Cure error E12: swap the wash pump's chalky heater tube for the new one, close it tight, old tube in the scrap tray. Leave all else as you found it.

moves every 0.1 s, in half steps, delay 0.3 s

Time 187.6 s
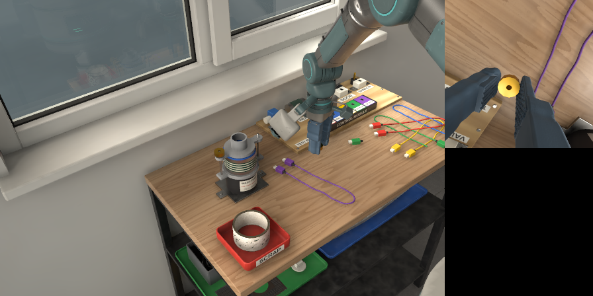C537 R554675476499600501439500421025e570546406

R419426479499382498500
R414442479500380500500
R413454478500380502500
R415466478499380502500
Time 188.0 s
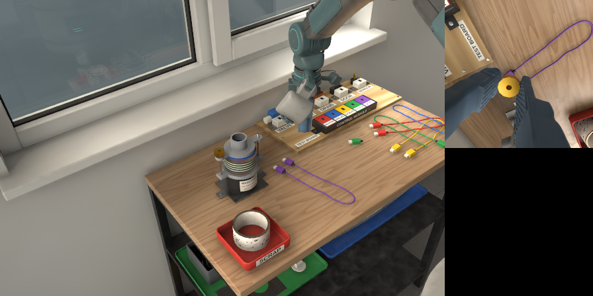C537 R541656473500600500507500400025e564536399

R420478480500382500500
R438496484500392500500
R456510489501410502500
R476524492501446502500
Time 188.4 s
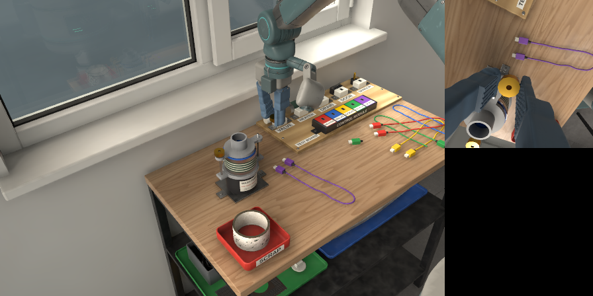C537 R523649469500600500579500439025e556534395

R492528496
R501520498
R502506498500500500500
hold
